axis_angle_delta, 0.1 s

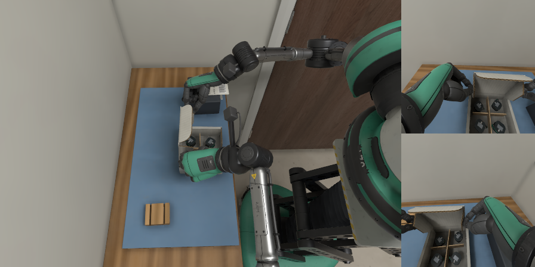R 485 -206 156, 21 54 -81, 95 -31 4, 0, tips 14 44 124, 17 53 125, 7 44 71, -10 41 63, -21 39 57. L 480 -65 154, 26 -52 -81, -91 -42 -3, 0, tips 13 -43 124, 18 -52 125, 6 -43 71, -10 -40 63, -21 -39 57. Base. Camera 437 240 799, 2 -50 -87, -100 -6 1

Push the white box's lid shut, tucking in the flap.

right position: 0.4 0.0 0.0; rotation: -0.65 0.32 0.69 2.2; thumb: 0.2 0.8 -0.3; index: 0.1 -1.0 -0.4; middle: 0.0 -0.1 0.0; ring: 0.0 0.0 -0.1; little: 0.1 0.0 0.0
left position: 0.4 0.1 0.0; rotation: 0.46 0.35 -0.81 2.5; gripper: 0.0; thumb: 0.2 0.1 0.0; index: -0.1 0.1 0.0; middle: 0.0 0.0 -0.1; ring: 0.0 0.0 -0.1; little: 0.0 -0.1 0.0
base: 0.0 0.0 0.0
